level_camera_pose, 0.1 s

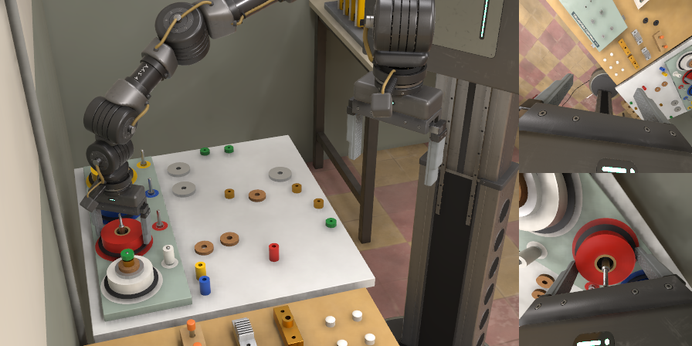R -321 994 1301, 0 100 1, -96 0 28, 101. L 173 573 903, 0 100 0, -80 0 60, 110. Base. Camera 1041, -1 54 84, 100 3 0
R420748575500600501404500528101 L543643476500600500420500560110 B500500500

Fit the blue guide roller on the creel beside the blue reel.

R420741575500600501405500531101
